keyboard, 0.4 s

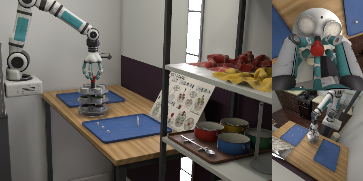R -246 475 2243, 0 100 0, -76 0 -65, 42, tips 0 -29 146, 28 -8 147, 17 23 147, -18 23 147, -28 -9 146. Base. Camera 707, 0 24 97, 100 -2 0

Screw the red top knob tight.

> q45
